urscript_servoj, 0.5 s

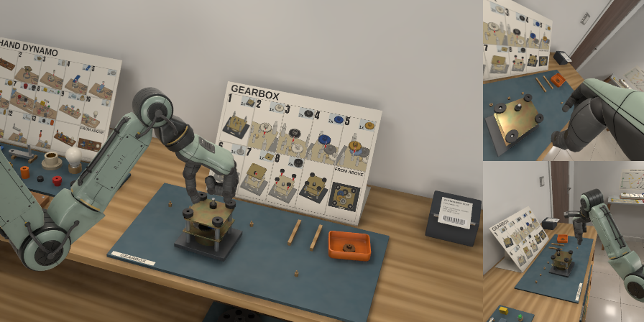R joints 41 15 123 -18 -104 21, 440 -372 1063, 0 0 -100, 32 -95 0, 31, tips 19 21 148, 19 91 150, 8 52 90, -13 49 80. Torso joints 735. Camera -777 -712 1944, 83 19 -53, 25 -97 4
servoj([0.7132, 0.2581, 2.1445, -0.3191, -1.8113, 0.3580])
rq_move(186)
set_thumb([0.019, 0.021, 0.148])
set_index([0.019, 0.091, 0.150])
set_middle([0.008, 0.052, 0.090])
set_ring([-0.013, 0.049, 0.080])
set_torso([0.735])

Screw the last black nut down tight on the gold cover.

halt
